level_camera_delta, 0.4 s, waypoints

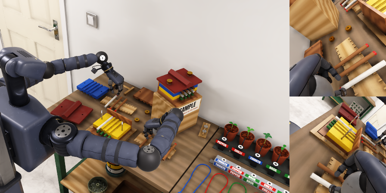R 104 1095 1093, 0 100 0, -84 0 54, 9, tips 15 29 125, 15 64 126, 6 43 74, -10 41 66, -22 39 59. L -96 1102 1464, 0 100 0, -89 0 46, 9, tips 16 -30 124, 15 -63 125, 6 -44 74, -10 -40 66, -22 -39 60. Base. Camera 1153, 4 61 79, 100 -7 0

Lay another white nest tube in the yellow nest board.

R507506502500500499501t500500500i500500500m500500500r500500500l500500500 L500500500500500500501t500500500i500500500m500500500r500500500l500500500 B500500500
